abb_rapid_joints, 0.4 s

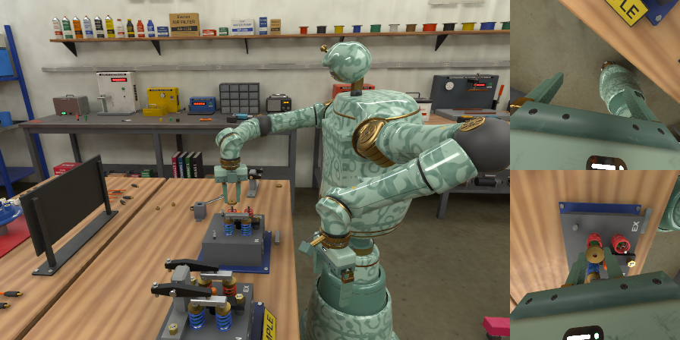R joints 87 3 -85 76 -135 111 117, 481 42 186, 0 1 -100, -99 -16 0, 32. L joints 41 112 -70 139 94 -64 70, 223 431 136, 0 0 -100, 30 -95 1, 110. Torso joints 354. Base. Camera 408 1039 661, -1 -94 -35, -100 2 -1
T_ROB_R: MoveAbsJ [87.5,2.7,-85.5,75.9,-135.2,111.0,117.4], vmax, fine, tool0;
T_ROB_R: g_MoveTo 32.0;
T_ROB_L: MoveAbsJ [40.9,111.8,-69.7,138.9,94.2,-64.3,69.6], vmax, fine, tool0;
T_ROB_L: g_MoveTo 110.0;
Set_torso [354.5];
Set_base [0.0,0.0,0.0];

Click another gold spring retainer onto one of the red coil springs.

T_ROB_R: MoveAbsJ [86.9,2.5,-85.6,75.5,-135.4,110.5,117.4], vmax, fine, tool0;
T_ROB_R: g_MoveTo 0.0;
